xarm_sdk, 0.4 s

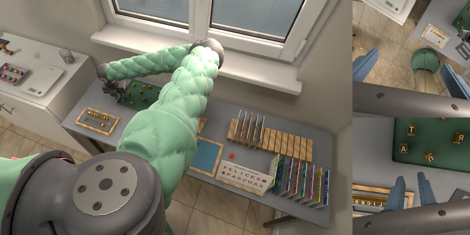R 718 57 863, 10 0 -100, 6 -100 0, 23. L 678 426 1416, 0 0 -100, 0 -100 0, 110. Base. Camera 46 -337 1783, 51 7 -85, 7 -100 -4
right.set_servo_cartesian([718.4, 57.4, 862.7, 179.8, -5.6, 3.3])
right.set_gripper_position(178)
left.set_servo_cartesian([677.7, 425.7, 1415.7, 179.9, 0.1, 0.0])
left.set_gripper_position(850)
base.move(0.0, 0.0, 0.0)

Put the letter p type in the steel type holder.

right.set_servo_cartesian([780.0, 14.1, 862.7, 179.6, -8.8, -28.5])
left.set_servo_cartesian([678.0, 425.3, 1415.5, 180.0, 0.1, 0.0])
base.move(0.0, -0.1, 0.0)
